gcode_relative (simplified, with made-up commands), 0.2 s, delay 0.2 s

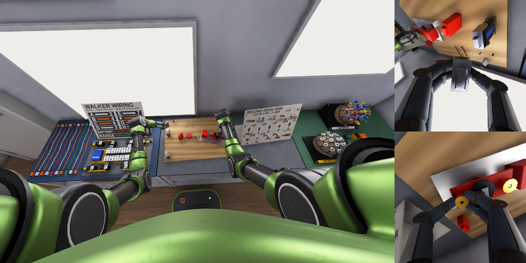R 550 -247 806, 5 7 -100, 50 86 8, 13, tips 0 -15 144, 12 15 146, -12 15 146. L 633 192 878, 25 -73 -64, 51 66 -56, 13, tips 0 15 145, 12 -15 146, -12 -15 146. Base. Camera 99 -5 1703, 49 -4 -87, -8 -100 0

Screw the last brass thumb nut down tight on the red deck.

T1 G91 G1 X0.1 Y0.5 Z-0.1 A-0.1 B0.1 C-1.1 S0.1
T2 G91 G1 X0.0 Y0.0 Z0.0 A0.0 B0.0 C0.0 S0.5
